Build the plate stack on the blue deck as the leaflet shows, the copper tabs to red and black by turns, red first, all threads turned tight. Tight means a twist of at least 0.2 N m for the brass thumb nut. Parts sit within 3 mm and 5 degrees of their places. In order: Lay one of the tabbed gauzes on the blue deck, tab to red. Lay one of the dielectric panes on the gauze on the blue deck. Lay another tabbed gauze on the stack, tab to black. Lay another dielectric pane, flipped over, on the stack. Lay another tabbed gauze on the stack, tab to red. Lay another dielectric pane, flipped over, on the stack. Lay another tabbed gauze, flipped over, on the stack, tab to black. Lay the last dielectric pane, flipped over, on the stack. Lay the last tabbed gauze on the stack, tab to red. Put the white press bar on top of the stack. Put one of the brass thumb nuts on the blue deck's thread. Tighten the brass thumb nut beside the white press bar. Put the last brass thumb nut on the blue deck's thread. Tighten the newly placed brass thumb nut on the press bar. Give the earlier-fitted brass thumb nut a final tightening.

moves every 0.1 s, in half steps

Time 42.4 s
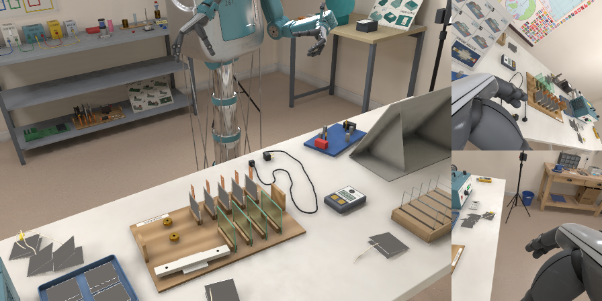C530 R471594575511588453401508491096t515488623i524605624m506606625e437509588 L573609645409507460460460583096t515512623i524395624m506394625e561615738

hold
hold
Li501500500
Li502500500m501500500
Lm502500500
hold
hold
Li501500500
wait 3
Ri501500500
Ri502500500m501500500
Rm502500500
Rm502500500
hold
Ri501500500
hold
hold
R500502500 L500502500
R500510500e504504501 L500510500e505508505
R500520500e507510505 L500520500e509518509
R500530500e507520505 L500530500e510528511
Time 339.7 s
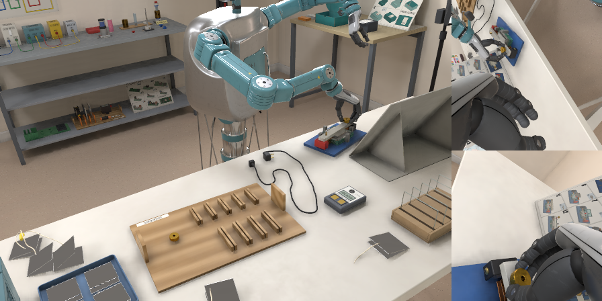C530 R613678607501600501600499491019t518529624i524563625m506563625e526629570 L654627700568573494547464581022t515472624i524435625m507434625e596593778

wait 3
Rt500507498i499495499
Rt500503500i500498500m500499500
Rt500499500i500501500m500501500
Rt500499500
Rt500498500i500502500m500502500
Rt500498500i500502500m500503500
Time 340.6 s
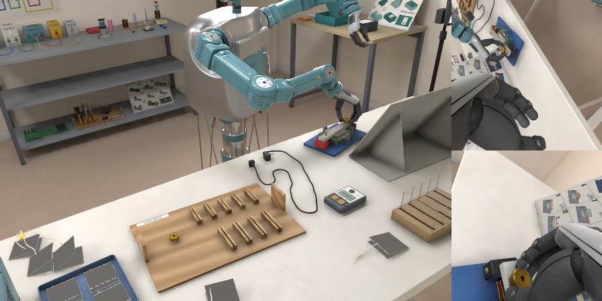C530 R613678607501600500600499491024t518527625i524566625m506565626e526629570 L654627700568573494547464581022t515472624i524435625m507434625e596593778

Rt500496500i500505500m500505500
Rt499495500i500506500m500507500
Rt498496500
Rt498498500
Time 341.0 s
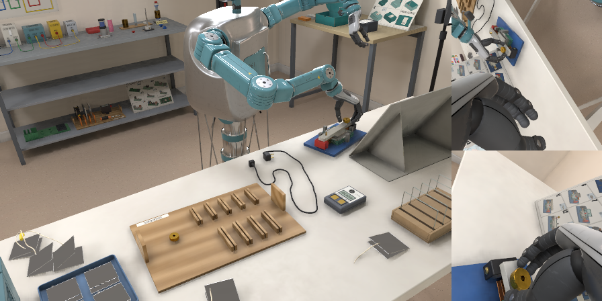C530 R612678607501600500600499491035t517522625i524571625m506572626e526629570 L654627700568573494547464581022t515472624i524435625m507434625e596593778

hold
Rt499500500
Rt499500500
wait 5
R500502500m500499500
R498506500
R498508500500500502500
hold
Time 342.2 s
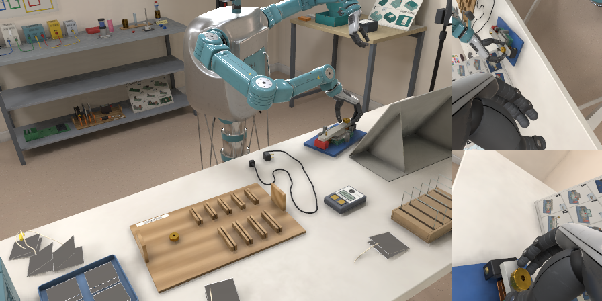C530 R612678607501600501600499491035t515522625i524572625m506571626e526629570 L653627700568573494547464581022t515472624i524435625m507434625e596593778

R498508500
Ri500499500
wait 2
R498508500498494502500
R498506500498486502500
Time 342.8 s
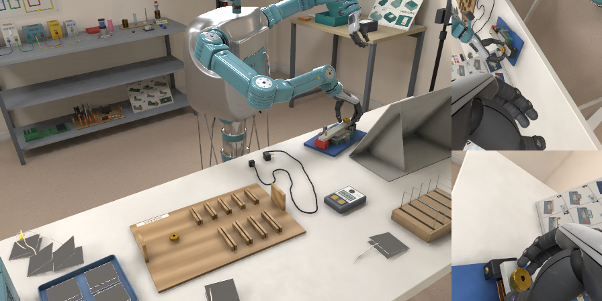C530 R613678607501600500600499494035t515522625i524572625m506571626e526629570 L654627700568573494547464581022t515472624i524435625m507434625e596593778

R498506500498478502500
R498506500500472502500
R498506500500470502500
R498504500500468502500
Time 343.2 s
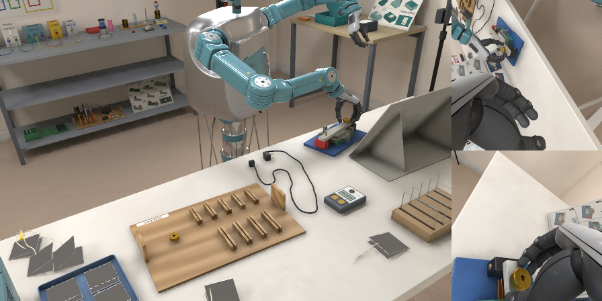C530 R612678607501600500599499514035t516521625i524571625m506571626e525628568 L653627700568573494547464581022t515472624i524435625m507434625e596593778

R498504500498468502500t499501500
R500504498498468502500
R500504498498468502500
R500504498498468502500t495502499
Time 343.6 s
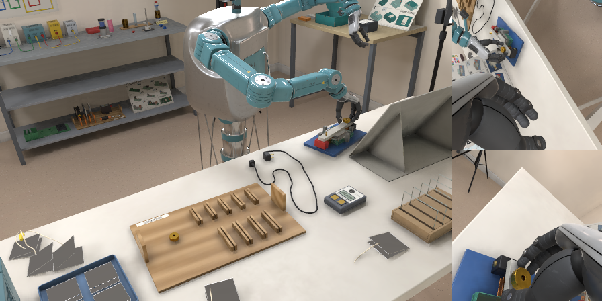C530 R612678607500600499593500536035t522521625i524571625m505571626e525627568 L654627700568573494547464581022t515472624i524435625m507434625e596593778

R500502500500468500500t492502499
R498502500500468500500t489502499
R498502502498474502500
R498502502498480502500t486501500m503500500
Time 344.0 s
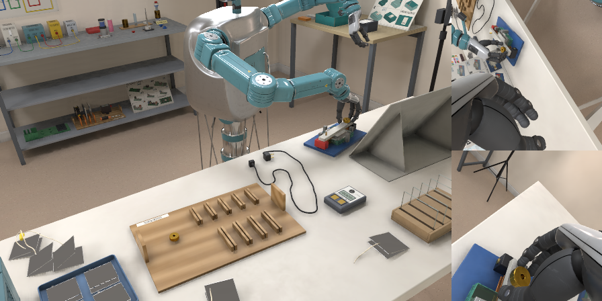C530 R612678607500600499585501552033t519523624i524571625m504571626e526626568 L654627700568573494547464581022t515472624i524435625m507434625e596593778

R498502502500486500500t482501499m504500499
Rt498499500
Rt503499501i500500501
Rm500500501
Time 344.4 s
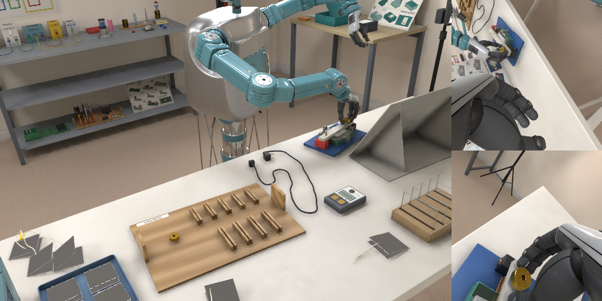C530 R612678607500600499583500556033t513522624i524570626m508571625e526626569 L653627700568573494547464581022t515472624i524435625m507434625e596593778

R500502500m499500501
Ri500501500
Rt501500500i500502500m499500500
hold
Rt501504500i500496500m500497500
Rt501507500i500493500m500495500
Rm500495500
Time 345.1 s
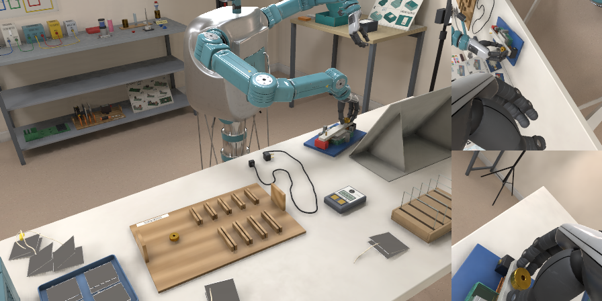C530 R612678607500600499583500556031t514524625i524570626m506570626e526626569 L654627700568573494547464581022t515472624i524435625m507434625e596593778

Rt501506500i500493500m500494500
Rt500506500i500498500m500494500
Rt501506499i499495499m500497499
Rt502519494i498489496m500492496
Rt503530487i498483494m499487493
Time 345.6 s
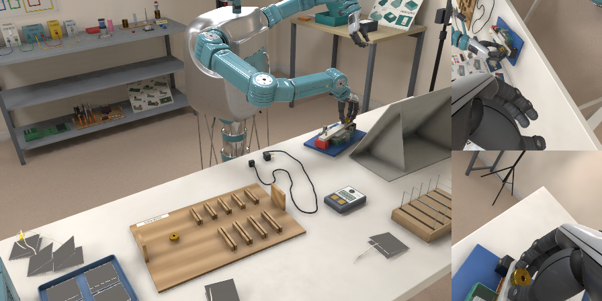C530 R612678607500600499583500556019t516530625i524564626m506564625e526626569 L654627700568573494547464581022t515472624i524435625m507434625e596593778

Rt504533485i497482493m499485493
Rt503533485i497480493m499484493
hold
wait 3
R500506500498500502500
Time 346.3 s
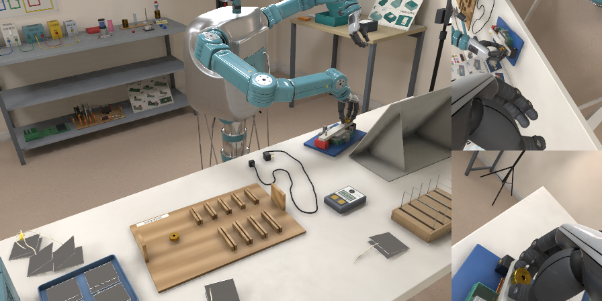C530 R612678607500600500583500556017t516531624i525563626m506563625e526626569 L654627700568573494547464581022t515472624i524435625m507434625e596593778

R500510500498502502500
R500512498498514502500
R500512498498528502500
R500512498498536502500
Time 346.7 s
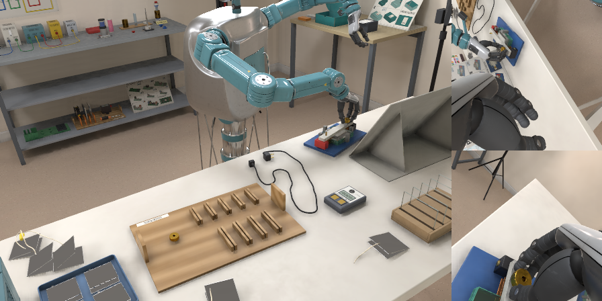C530 R612678608500600499590500544017t513530624i525562625m506563625e526626569 L653627700568573494547464581022t515472624i524435625m507434625e596593778

R499514496498538502500
R499514496498540502500
R499512496498538502500
R499514494498524502500t510533486i496485494
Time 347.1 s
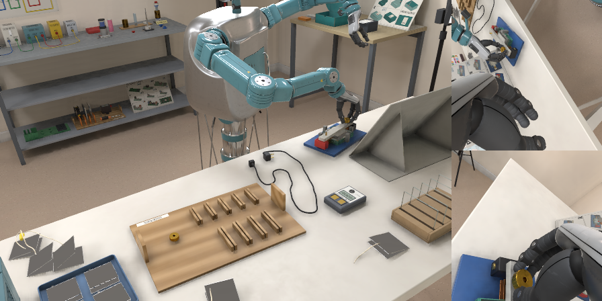C530 R612678608500600500598500520016t508531624i525560625m506564625e525627568 L653627700568573494547464581022t515472624i524435625m507434625e596593778

hold
Rt513533486
hold
Rt514533485
hold
Rt515534485i496485494
hold
R499514492498504502500
R499514492498512502500
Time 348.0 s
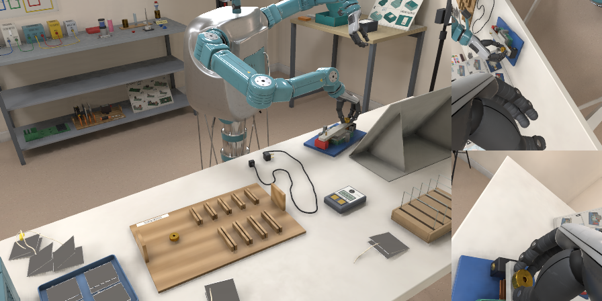C530 R612678608500600500598500519016t509531624i525560625m506564625e525628569 L653627700568573494547464581022t515472624i524435625m507434625e596593778

R501514492498522502500t516534485
R501514492498526502500
R498514490500526502500
R498514490500518502500t517534485i496484494m499484493
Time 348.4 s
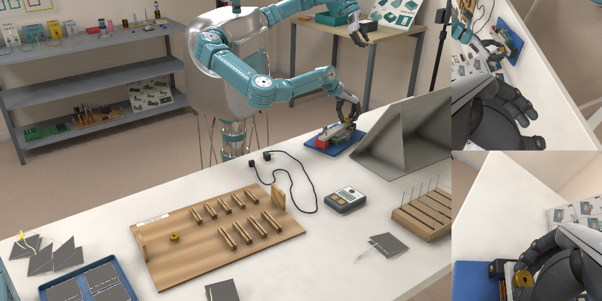C530 R612678608500600500600500504016t509531624i525560625m506564625e525629569 L653627700568573494547464581022t515472624i524435625m507434625e596593778

hold
Rt518534485m499483493
hold
R500514490
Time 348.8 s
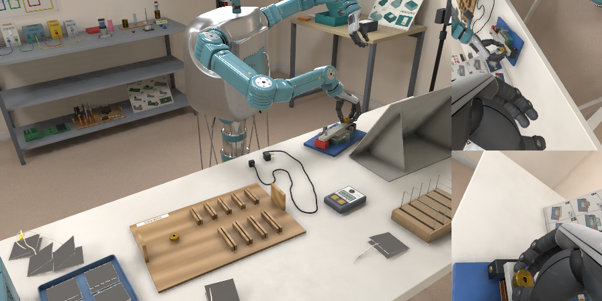C530 R612678608500600500600500502016t511531624i525560625m505564625e525629569 L653627700568573494547464581022t515472624i524435625m507434625e596593778

Rt518535484
hold
hold
R498514488498496502500t502522491i497488495m501488495
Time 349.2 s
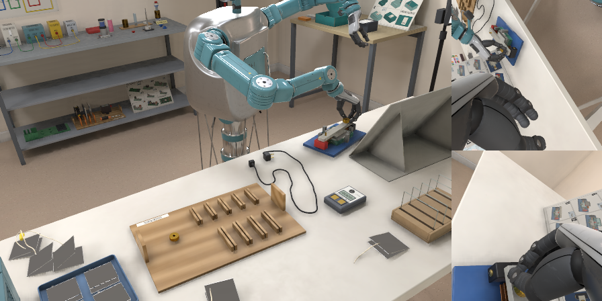C530 R613678608500600500600500502000t530550617i522554623m505558623e526629570 L654627700568573494547464581022t515472624i524435625m507434625e596593778

R493510495498486502500t488500501i500497499m501496499
R493510495498488502500t487493504i501500501m501500501
Rt487489505i501502501m501501501
R493510493t487490505
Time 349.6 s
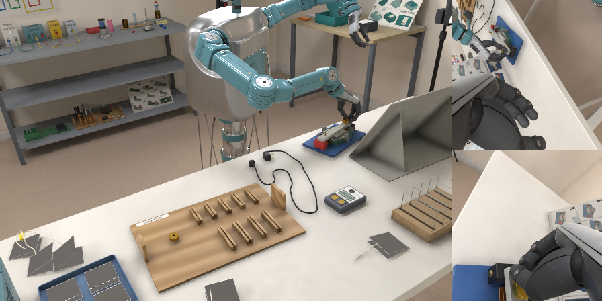C530 R613678608500600500600500509000t529549618i523555624m506559624e526629569 L654627700568573494547464581022t515472624i524435625m507434625e596593778

Rt487492504i501500501m500499500
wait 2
R493510491i500499500
R493506491
R493498493m500497499
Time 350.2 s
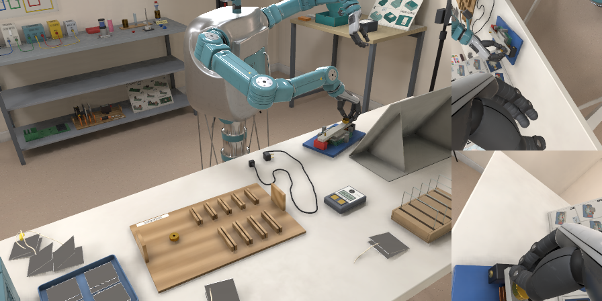C530 R613678608499600500600501509000t528549619i523555625m506559625e526628569 L654627700568573494547464581022t515472624i524435625m507434625e596593778

R495490491
R497482492i500498499
R497478492
R499482492t492497502
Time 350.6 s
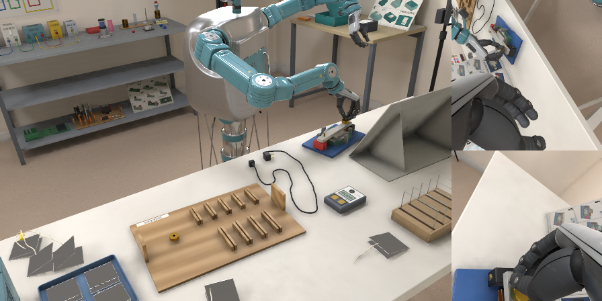C530 R612675608499600500600501509000t522542622i523555624m506558624e526627569 L654627700568573494547464581022t515472624i524435625m507434625e596593778

R501486492t493498501m500498500
Rt494500500m500499500
Rt498502500i500498500m500499500
hold
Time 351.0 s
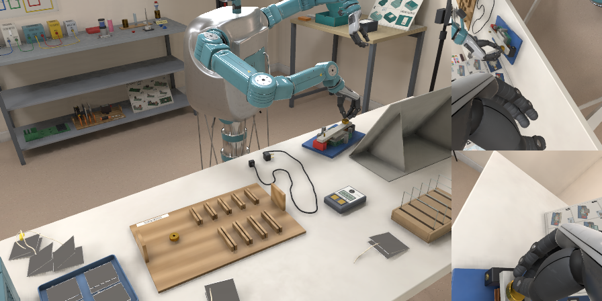C530 R612673607499600499600501509000t516542623i523554624m506557624e525626568 L654627700568573494547464581022t515472624i524435625m507434625e596593778

Rt499499502i501499501m500497501
Rt499500502i501498501
Rt499501501i500497501m500497501
Rt500501500i500498500
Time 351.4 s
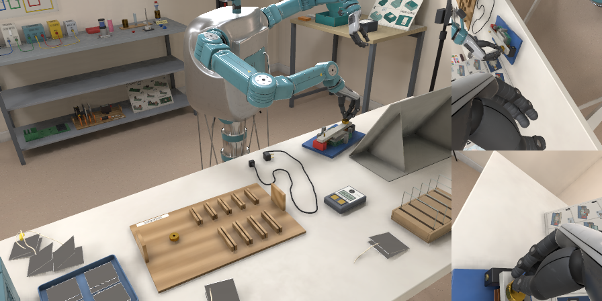C530 R612673607499600499600501509000t515541625i524553626m506554625e526626568 L654627700568573494547464581022t515472624i524435625m507434625e596593778

R505496505t500505498i499497499m500498499
R507494507500500498500t501509497i499496498m500496498
R505492505t501508498
R500494502t501503499i500498499m500499499
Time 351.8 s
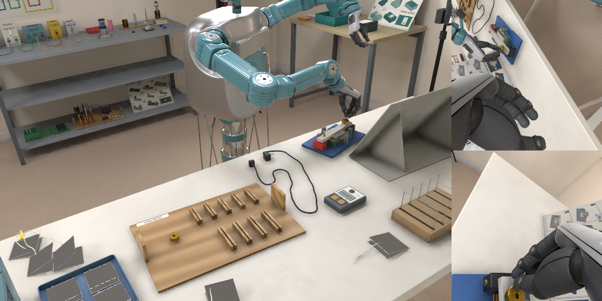C530 R613672608500600499600500509000t515544624i524551625m506552625e526626569 L654627700568573494547464581022t515472624i524435625m507434625e596593778

hold
Rm500499500
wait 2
Ri499499500
Rt500495500i500505500m500505500
Rt500485501i500514501m500513500
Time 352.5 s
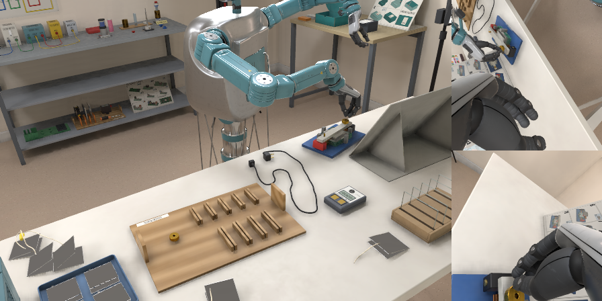C530 R613672608500600499600500509000t515542624i524552625m506553625e526626569 L654627700568573494547464581022t515472624i524435625m507434625e596593778

Rt500479501i500518500m500515500
Ri500516500m500515500
hold
hold
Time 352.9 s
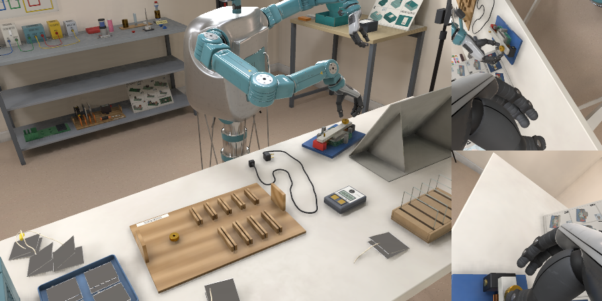C530 R613672608500600499600500509034t515522625i524571625m506571625e526626569 L654627700568573494547464581022t515472624i524435625m507434625e596593778

Rm500501500
hold
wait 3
R500490500
R500478500
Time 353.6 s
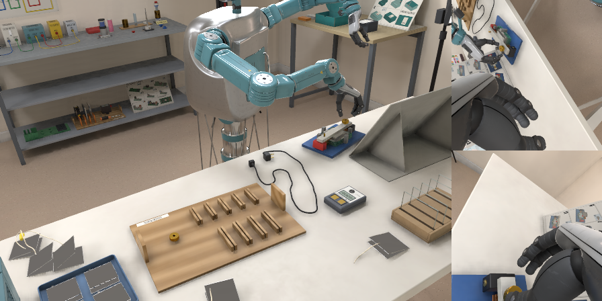C530 R613670608500600499600500509036t515521625i524572625m507572625e526626569 L654627700568573494547464581022t515472624i524435625m507434625e596593778

R500462500
R500448500
R500440500
R500442500
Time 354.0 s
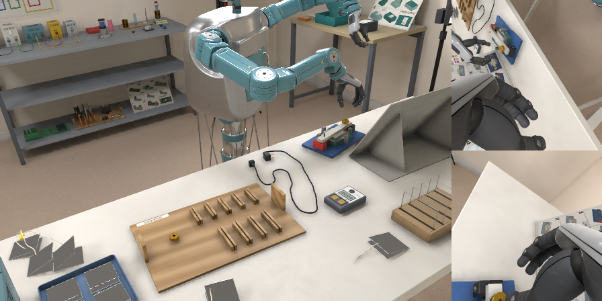C530 R613659608500600499600500509036t515521625i524572625m507572625e527621568 L654627700568573494547464581022t515472624i524435625m507434625e596593778

R500456500
R500472500
R500488500
hold
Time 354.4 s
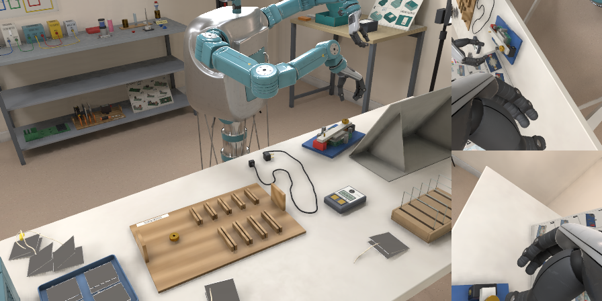C530 R613654608500600499600500509036t515521625i524572625m507572625e528618568 L654627700568573494547464581022t515472624i524435625m507434625e596593778

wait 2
Rt500497500i499505501m500496498
Rt500487501i497516502m499483487
Rt500475500i495523501m499476471
Rt500471498i493526497m500477457
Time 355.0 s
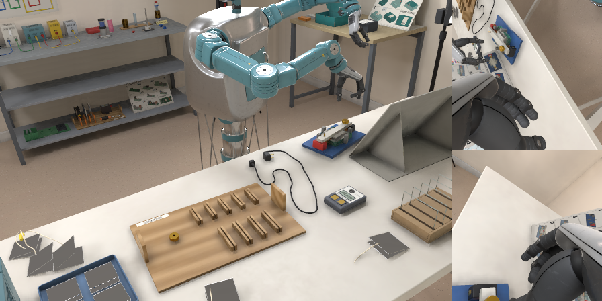C530 R613654608500600499600500509052t515504626i520592627m505550603e528618568 L654627700568573494547464581022t515472624i524435625m507434625e596593778

Rt500478497i494518496
Rm501497483
Rm500499494
Rm500501495
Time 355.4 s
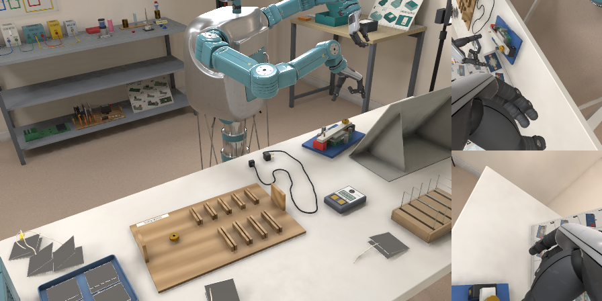C530 R613654608500600499600500509071t515488623i516605624m506543578e528618568 L654627700568573494547464581022t515472624i524435625m507434625e596593778

hold
hold
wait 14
R493498493500502500500t500503501i499491502
R483498482500508500500t500509502i499485502
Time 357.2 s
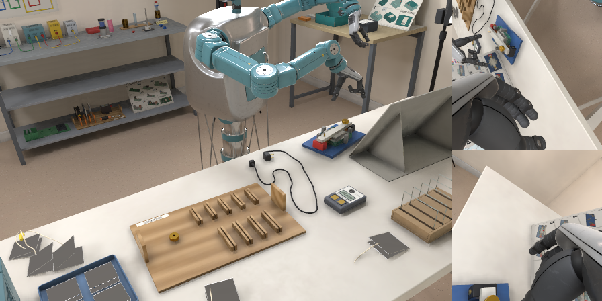C530 R612654608500600499600500508071t515488623i515603624m506544574e528618567 L654627700568573494547464581022t515472624i524435625m507434625e596593778

R466500463502516500500t500511501i500484501
R451500447502524500500t500511501i500488500e452496463
R439498434500530500500t500511500i500489500
R432498425500534500500t500511500i500488500
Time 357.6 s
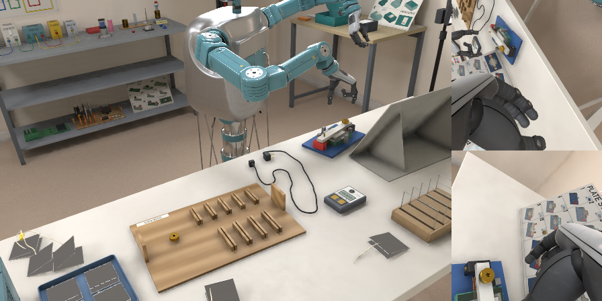C530 R603654597501600500600499492048t515501625i515585625m506544574e518617560 L654627700568573494547464581022t515472624i524435625m507434625e596593778

R429500422500534502500t500510500i500489500
R429500422500534502500t500510500i500495500
R427498422500536502500t500510500i500497500
R427498422500536502500t500499500e421488474
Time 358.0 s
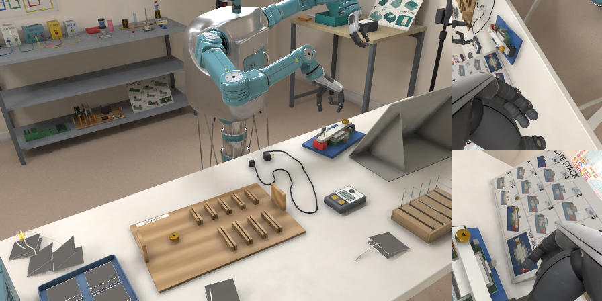C530 R589654583500600500595500470032t515512625i515575626m506544574e501617553 L654627700568573494547464581022t515472624i524435625m507434625e596593778

R429498422498534500500t500501499i500494499m500500499e424484479
R429498422498534500500t500501500i500499500m500499500e423484484
R427500422500536502500t500505500i500501500m500500501e425484489
R429498422500536502500t500501500i500501500m500500501
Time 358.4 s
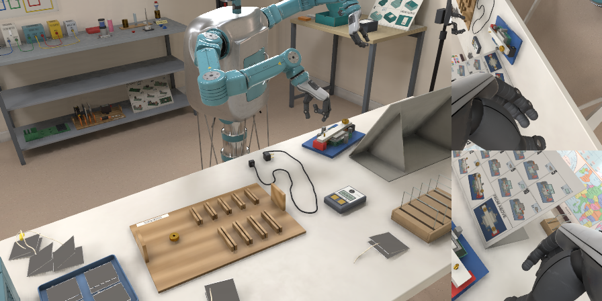C530 R571653564500600500582500443027t515516625i515573625m506543574e484614549 L654627700568573494547464581022t515472624i524435625m507434625e596593778

R429498422500534500500t500504499i500496499m500500499
R427500422500534500500t500502500i500501500m499500500
R427500422500536502500t500503500i500498500m500500499
R429498422500536502500t500501500i500503500m500500501
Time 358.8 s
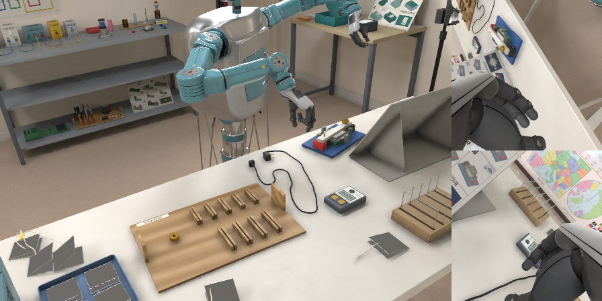C530 R555653548500600500564500424024t515519624i515573625m506543574e468611550 L654627700568573494547464581022t515472624i524435625m507434625e596593778

R429498422500536500500
R429498422500534500500i500502500
R429498422498534500500
R429498422498536500500
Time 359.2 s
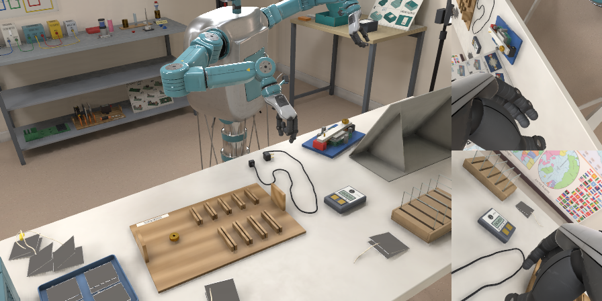C530 R540652531501600500543500410025t515519624i515574625m506543574e455606553 L654627700568573494547464581022t515472624i524435625m507434625e596593778

R427498422500536500500
R427498422500536502500
R429498422500536502500
R430500424500534500500
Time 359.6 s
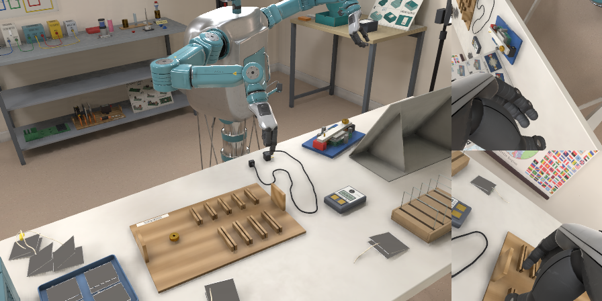C530 R524652515500600501517501401025t515519624i515575625m506543574e448603555 L654627700568573494547464581022t515472624i524435625m507434625e596593778

R437500431498530500500
R444498440498528500500
R461498457500520500500
R476500475500512500500
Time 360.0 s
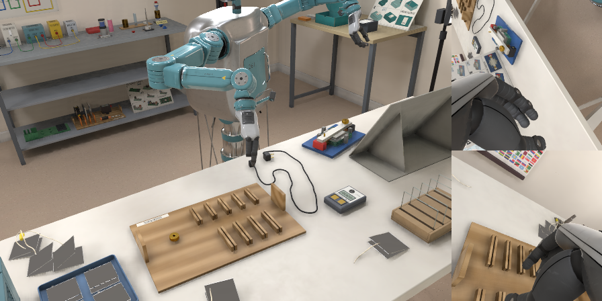C530 R512652502501600501497501400025t515519624i515575625m506543574e445602557 L654627700568573494547464581022t515472624i524435625m507434625e596593778

R488500490
hold
R500500500
hold
B499499500
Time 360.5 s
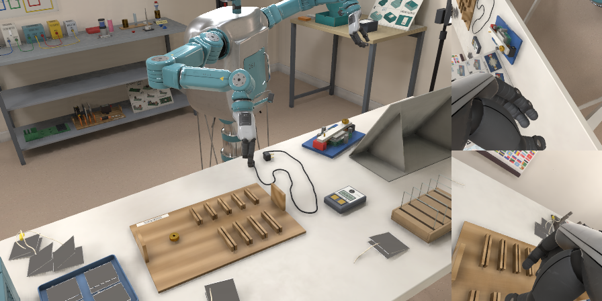C530 R511652501501600500495500400025t515519624i515575625m506543574e445602557 L654627700568573494547464581022t515472624i524435625m507434625e596593778

B495492499
R500500500 B488480498
B480467497
B475459496
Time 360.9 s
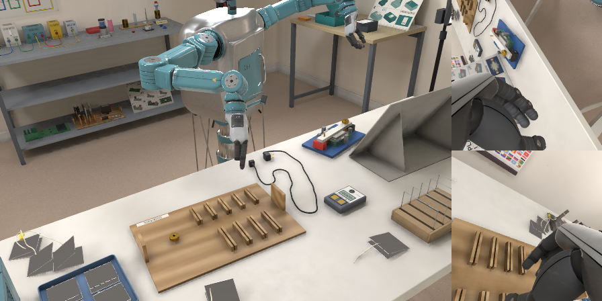C530 R502652496500600500494500400025t515519624i515575625m506543574e436602553 L646628695567574493547464580022t515472624i524435625m507434625e588593773

B474457496
B477462497
B483472497
B492485498
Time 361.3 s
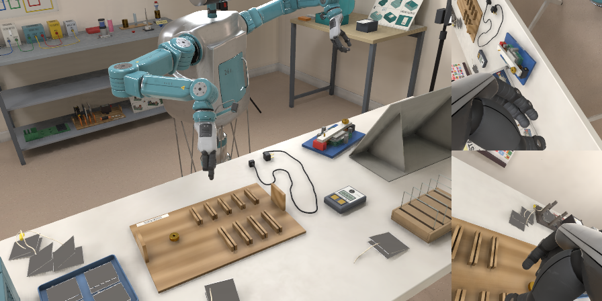C530 R483652487501600500493500400025t515519624i515575625m506543574e417602544 L629627684568573493548463580022t515472624i524435625m507434625e572593763

hold
hold
hold
hold
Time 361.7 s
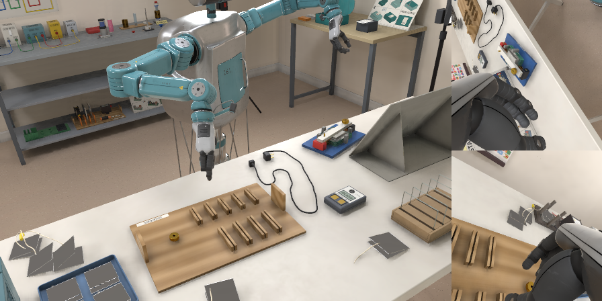C530 R482652486500600500493500400025t515519624i515575625m506543574e417602543 L628628683567574493548464580022t515472624i524435625m507434625e572593762

hold
hold
hold
hold
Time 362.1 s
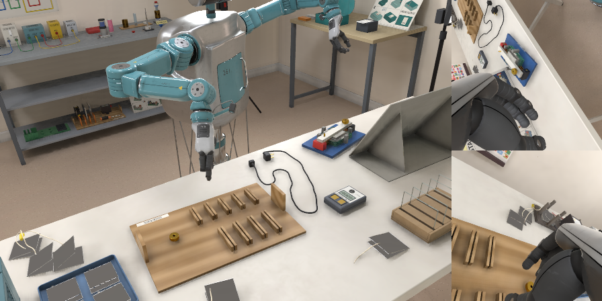C530 R481652486501600500493500400025t515519624i515575625m506543574e417602543 L628627683567573493548464580022t515472624i524435625m507434625e572593762

hold
R493496493
R486490486
R470488474
